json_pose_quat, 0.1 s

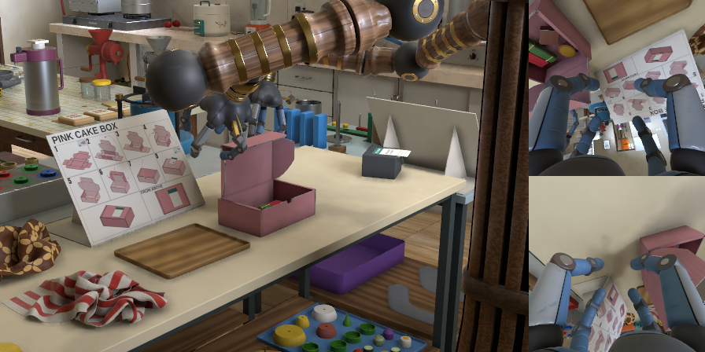R 807 -131 169, -5 31 -95, -52 81 29, 71, tips 0 -45 178, 46 0 179, 0 45 179, -45 0 179. L 674 191 254, 64 -12 -76, -20 93 -31, 94, tips 0 55 179, 55 0 179, 0 -59 179, -59 0 179. Base. Camera -674 1506 734, 63 -72 -29, -75 -66 0
{"right": {"position": [0.807, -0.131, 0.169], "rotation": [0.018, -0.269, 0.950, 0.158], "gripper": 0.071, "thumb": [0.000, -0.045, 0.178], "index": [0.046, 0.000, 0.179], "middle": [0.000, 0.045, 0.179], "ring": [-0.045, 0.000, 0.179]}, "left": {"position": [0.674, 0.191, 0.254], "rotation": [0.328, -0.149, 0.926, -0.116], "gripper": 0.094, "thumb": [0.000, 0.055, 0.179], "index": [0.055, 0.000, 0.179], "middle": [0.000, -0.059, 0.179], "ring": [-0.059, 0.000, 0.179]}, "base": [0.000, 0.000, 0.000]}

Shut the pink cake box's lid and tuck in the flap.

{"right": {"position": [0.805, -0.173, 0.185], "rotation": [0.028, -0.215, 0.964, 0.153], "gripper": 0.089, "thumb": [0.000, -0.054, 0.178], "index": [0.055, 0.000, 0.179], "middle": [0.000, 0.055, 0.179], "ring": [-0.054, 0.000, 0.179]}, "left": {"position": [0.716, 0.208, 0.243], "rotation": [0.318, -0.121, 0.935, -0.098], "gripper": 0.091, "middle": [0.000, -0.055, 0.179], "ring": [-0.054, 0.000, 0.179]}}
